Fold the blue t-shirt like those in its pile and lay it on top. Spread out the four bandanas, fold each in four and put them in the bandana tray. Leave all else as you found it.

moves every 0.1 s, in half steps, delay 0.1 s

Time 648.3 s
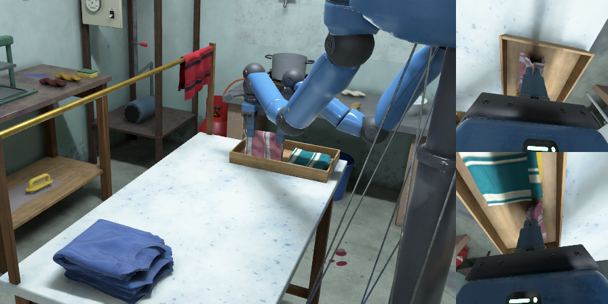C523 R554667673489599503463498407003e627640640 L528668683502600499538500592003e555625611

R489484473505502504500 L489486473504500501500
R492488475503502503500 L489488475506500502500
R494492479503500503500 L493492481
R494496485 L493496486502500501500
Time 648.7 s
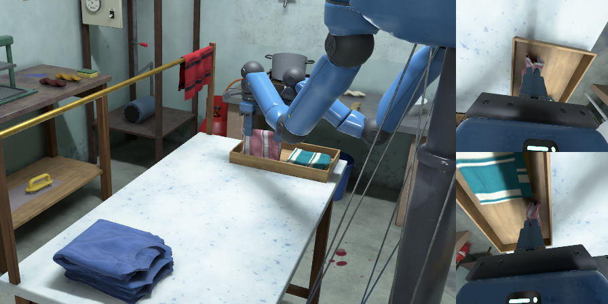C523 R551664667486599506462500408003e627641637 L526664677501600504538496592003e555629605

R498498493 L495498493
hold
hold
hold
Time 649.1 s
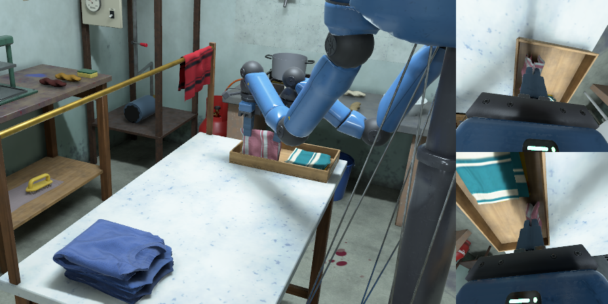C523 R551664666485599507462501407003e627641636 L525664676501600504538496592003e555630604

hold
hold
hold
hold
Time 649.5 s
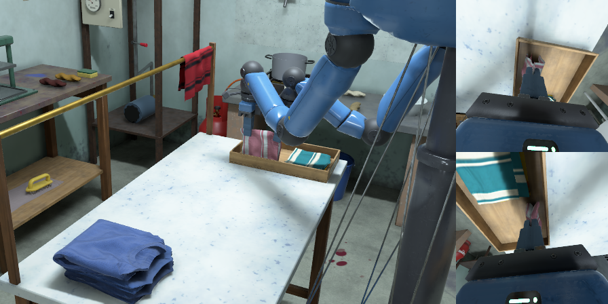C523 R551664666485599507462501407003e627641636 L525664676501600504538496592003e555630604

hold
hold
hold
R503500503 L502502504
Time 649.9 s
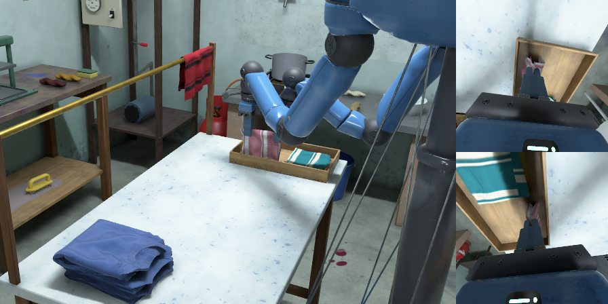C523 R551664666485599507462501407003e627641636 L525664676501600504538496592003e555630604

R504502508498500499500 L504504508497500500500
R505506512497500497500 L505506512496500499500
R507510516496500499500 L507508516493500499500
R507512519494500498500 L507512519493500499500
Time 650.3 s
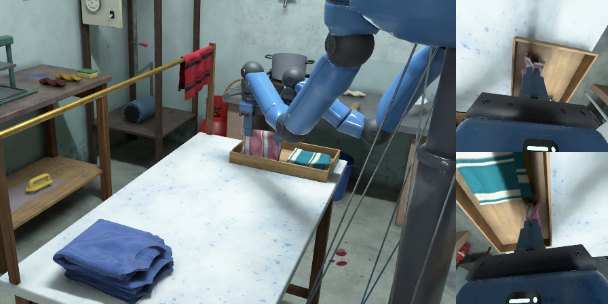C523 R552666668486599504462499407003e627641638 L527666678501600500538499592003e555628607

R511512522494500495500 L508514522494500498500
R511514522494500495500 L509516523
R509516520493500496500 L508514522498500499500
R510516519493500496500 L507516519
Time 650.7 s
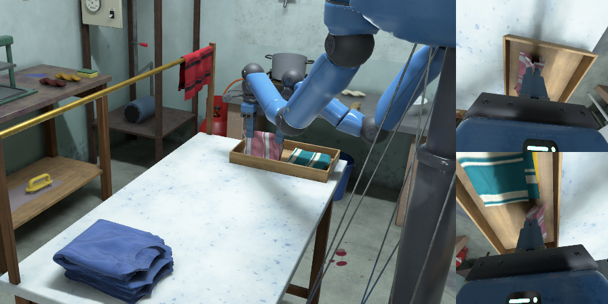C523 R554669673489599500462496407003e627640640 L528669683503600497538502592003e555625611

R509518520494500495500 L509516520
R509520518495498496500 L509518520499500502500
R509518518494500498500 L507518519
R509518520 L507518519
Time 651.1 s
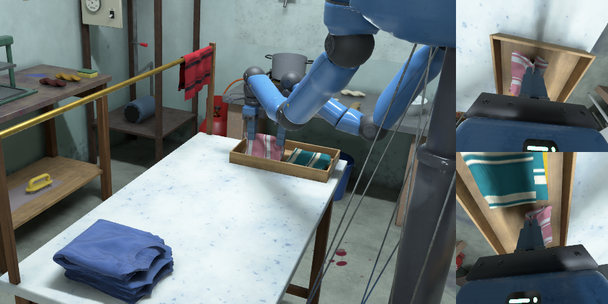C523 R555673677492600495463492407003e626639642 L530673687502600496538503592003e555622614

R509518520 L507520519500500500500
R509518518498500499500 L507518519499500502500
R509518518 L509518518
R507518519499500502500 L507518519499500502500
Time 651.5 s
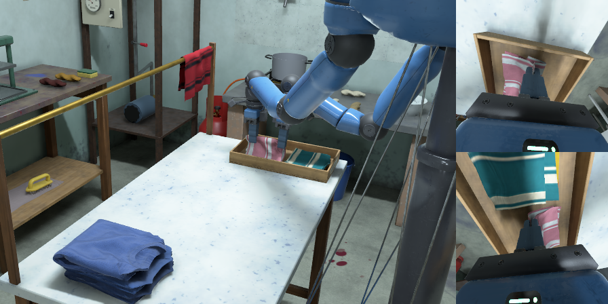C523 R557677681493600493463491408003e627639644 L532677692502600495538504592003e555619618

R507518519 L507518519
R510518519 L509516520
R510518519501500498500 L507518519502500501500
R507516516 L506516518
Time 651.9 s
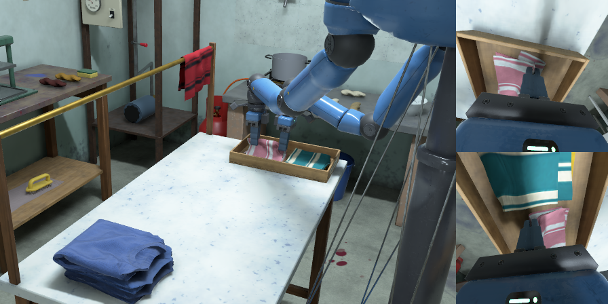C523 R559681686492599493463490408003e628639645 L534682696502600494538505592003e556614623

R506514515503500500500 L506512515
R505510512 L505508512504500501500
R505506507501500498500 L504506508
R503502503
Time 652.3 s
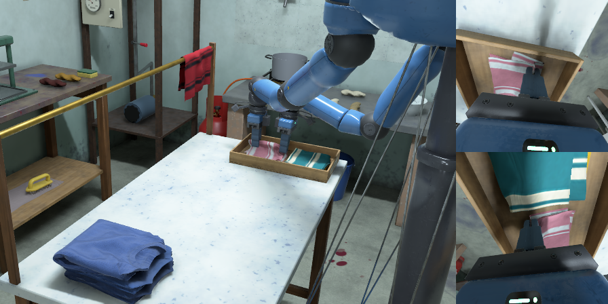C523 R560684689493600494463492408003e629639646 L535684699501600496538503593003e556610626

hold
hold
hold
R500494500503500500500 L500494500501500498500
R500488500504502498500 L500486500
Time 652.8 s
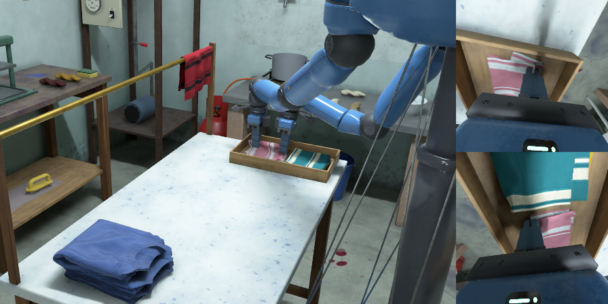C523 R560684689493600494463492408003e628639646 L535685699501600496538503593003e556610626

R501480498505502497500 L502480501505500497500
R502472501507500498500 L500474503508500496500
R502468504508500496500 L500470503508500496500
R503466505508500496500 L503464505508500496500
